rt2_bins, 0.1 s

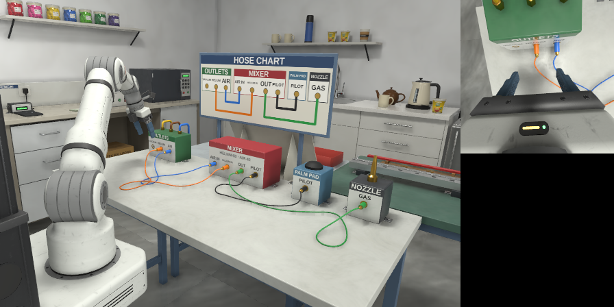R 692 378 135, 34 -6 -94, -18 -98 0, 78. Base. Camera -392 -636 450, 85 46 -27, 49 -87 2

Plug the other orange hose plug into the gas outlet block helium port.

0 118 129 135 128 129 128 4 128 128 128
